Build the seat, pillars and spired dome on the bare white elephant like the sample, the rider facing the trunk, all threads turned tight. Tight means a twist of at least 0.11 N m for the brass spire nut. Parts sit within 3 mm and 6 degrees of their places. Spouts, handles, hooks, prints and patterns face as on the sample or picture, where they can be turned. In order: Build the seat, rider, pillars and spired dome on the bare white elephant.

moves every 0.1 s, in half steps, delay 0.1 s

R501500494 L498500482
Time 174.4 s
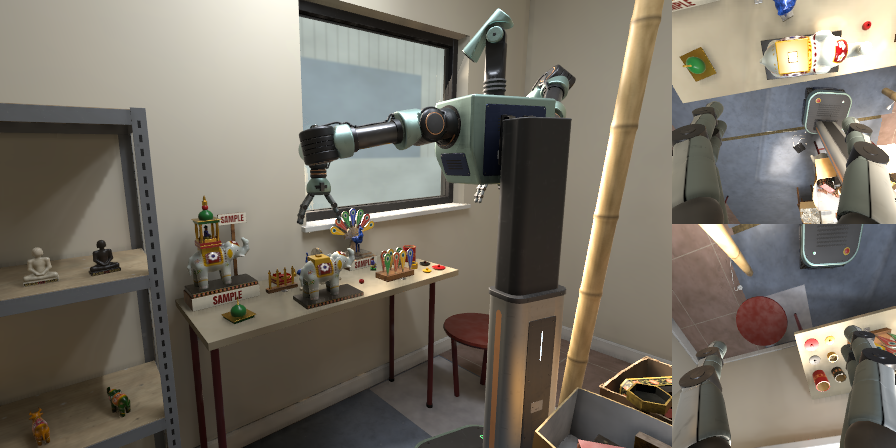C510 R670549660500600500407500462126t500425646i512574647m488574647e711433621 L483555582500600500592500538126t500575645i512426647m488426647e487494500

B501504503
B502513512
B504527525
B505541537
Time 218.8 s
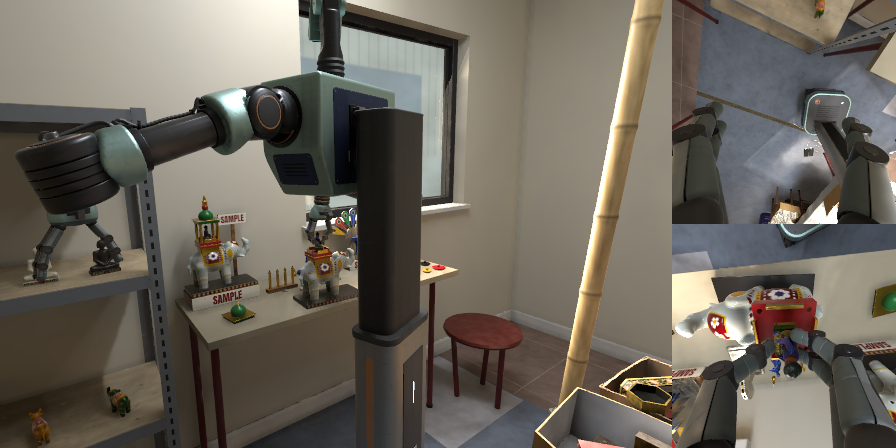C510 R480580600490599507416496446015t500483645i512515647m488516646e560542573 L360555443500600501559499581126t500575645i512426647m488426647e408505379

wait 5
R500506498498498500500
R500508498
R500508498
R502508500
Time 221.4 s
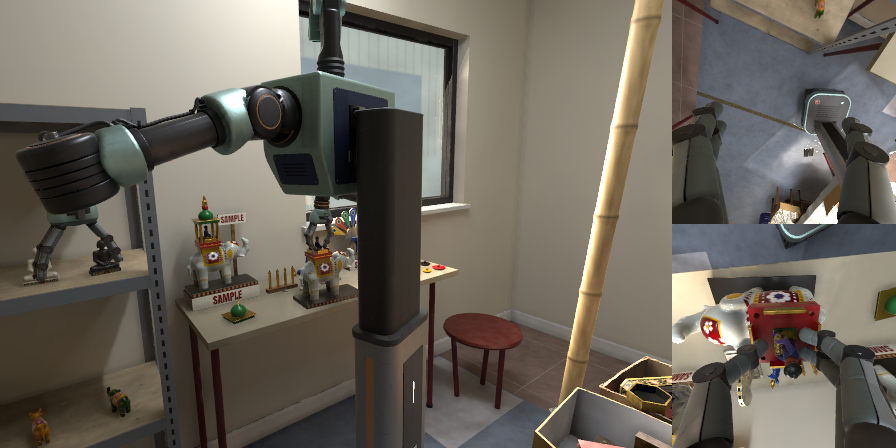C510 R480584599490599506416495445035t500473646i512525647m488526647e559545570 L360555443500600501559499581126t500575645i512426647m488426647e408505379

R502492499
R502476499
R502456500
R502444500
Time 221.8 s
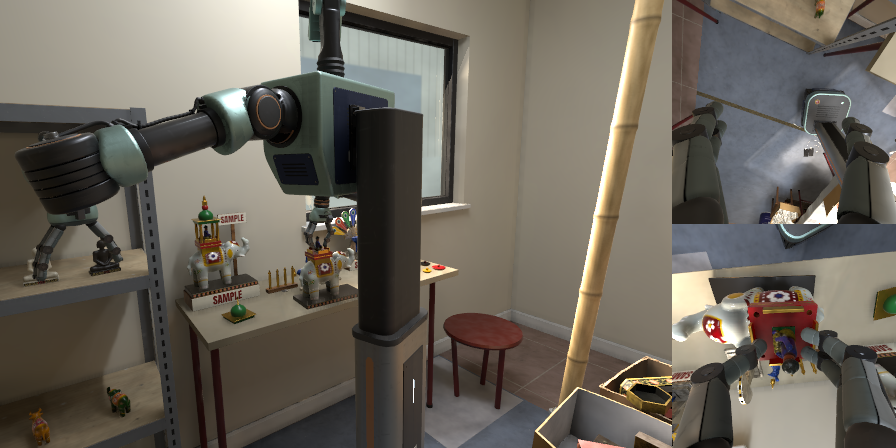C510 R480582599490599506416495445037t500472646i512527647m488527647e559544571 L360555443500600501559499581126t500575645i512426647m488426647e408505379

R502446500
R502462499
R502478499
R502492499
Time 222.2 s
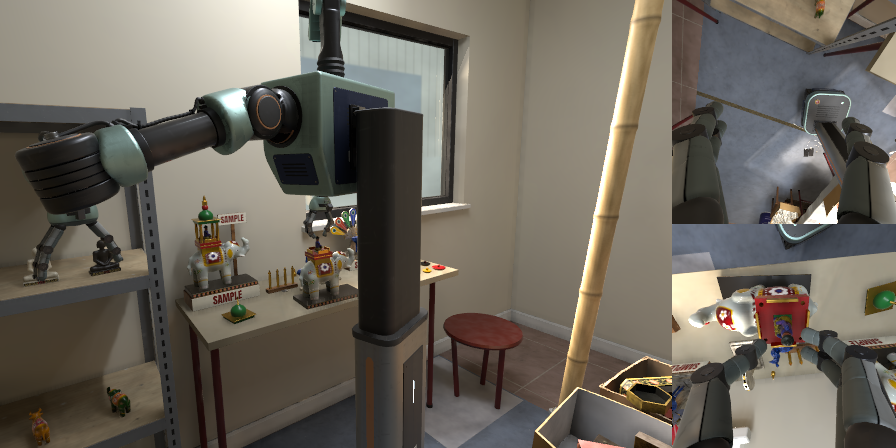C510 R480571599490599507416495445038t500472646i512527647m488527647e560538579 L360555443500600501559499581126t500575645i512426647m488426647e408505379

hold
hold
hold
R497486505504508501500t500506500i500495500m500495500
R491474512507520504500
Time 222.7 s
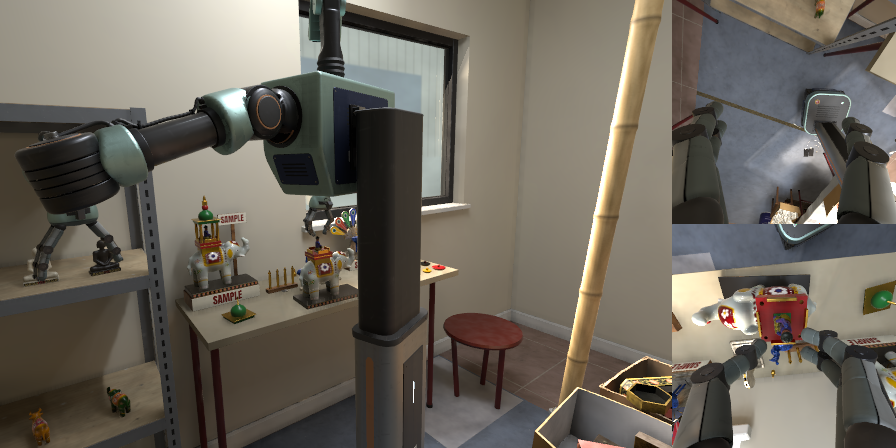C510 R480570599490599506416495445038t500472646i512527647m488527647e560537579 L360555443500600501559499581126t500575645i512426647m488426647e408505379

R482478524511538507500t500506500i500495500m500495500
R475496533513554507500t500505500i500494500m500495500
R467516541514566510500t500503499i500498499m500498499
R462530546514572512500t500506498i500495499m500495499
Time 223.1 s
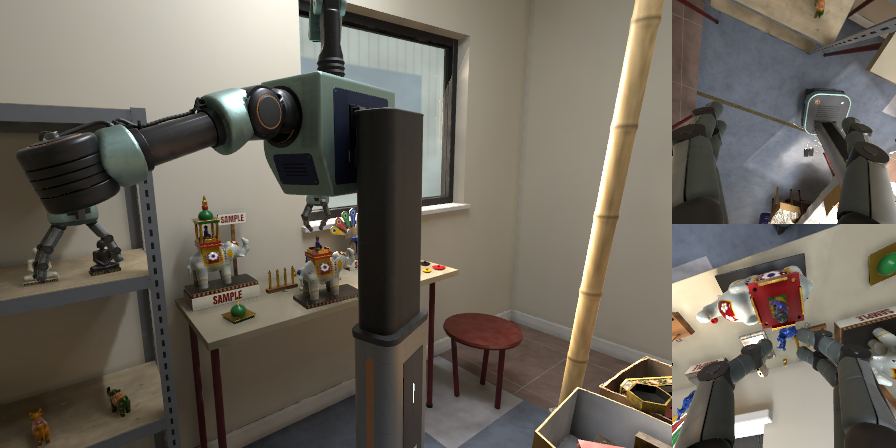C510 R477566604489598515406495467025t500479646i512521647m488521647e554542578 L360555443500600501559499581126t500575645i512426647m488426647e408505379

R459540550513578513500t500501500i500499500m500498500
R459542552511580513500
R458546556509582514500t500498501
R458546556507582512500
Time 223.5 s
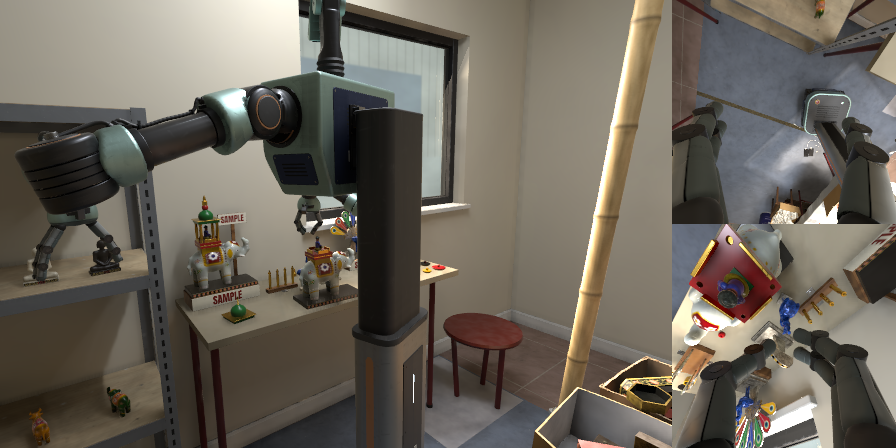C510 R469572613492596527401489512019t500482645i512518646m488518646e537552567 L360555443500600501559499581126t500575645i512426647m488426647e408505379

R458546556506582510500
R458546556504580507500
R460548554503576505500
R463552551501572502500
